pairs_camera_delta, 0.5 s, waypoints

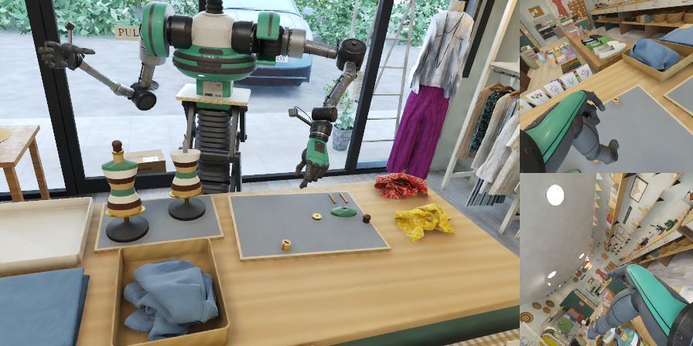R -543 -356 1033, 80 19 -56, -59 13 -80, 96, tips 15 -12 123, 21 106 124, 4 106 125, -13 107 122, -28 104 102. L 120 24 1099, -40 82 41, -9 -48 87, 41, tips 15 -9 116, 15 -85 117, 6 -44 74, -10 -40 67, -21 -39 60. Base. Camera 697, 7 -88 -48

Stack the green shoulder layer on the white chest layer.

R: position x=+0 y=+0 z=+0 | L: position x=+164 y=+73 z=+101 rotation rx=-0.7 ry=+7.3 rz=+0.3 grip=+1 thumb thumb_x=-1 thumb_y=+0 thumb_z=+0 index index_x=+0 index_y=+0 index_z=+0 middle middle_x=-1 middle_y=+0 middle_z=+0 ring ring_x=+0 ring_y=+0 ring_z=+0 little little_x=+1 little_y=+0 little_z=+0 | base forward=+0 left=+0 turn_left=+0.0
